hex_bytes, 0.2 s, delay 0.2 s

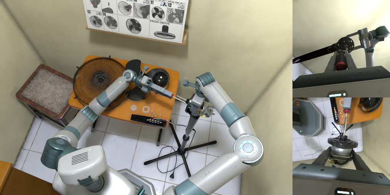R 231 1275 563, 2 100 -1, 52 0 86, 81. L 92 1304 645, 87 -3 -50, -11 -99 -13, 30. Base. Camera 2259, -3 90 44, 100 3 0

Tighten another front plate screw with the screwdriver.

7FC80180180080080071180C7FE7D180280858DD7B8007FE7FD
